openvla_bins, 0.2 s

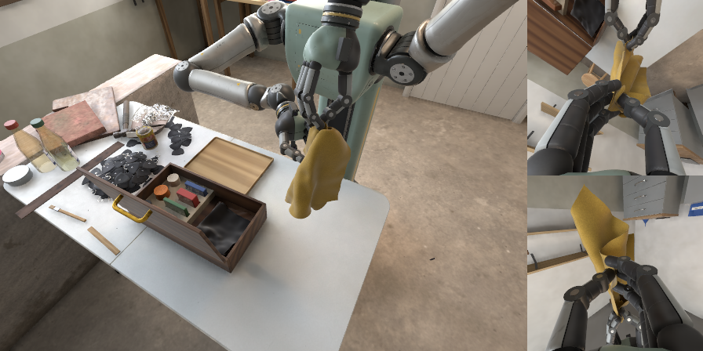R 96 -41 636, 20 75 -63, 98 -17 10, 0, tips 0 -9 146, 23 -5 144, 0 8 148, -23 1 145. L 95 -105 508, -16 89 42, 98 10 17, 0, tips 0 11 145, 23 -1 145, 0 -6 148, -23 2 145. Base. Camera 729, -4 -67 -74

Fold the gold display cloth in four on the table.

128 127 127 133 116 130 0 128 128 128 128 128 128 128 128 128 128 128 128 129 131 125 131 124 130 0 128 128 128 128 128 128 128 128 128 128 128 128 128 128 128
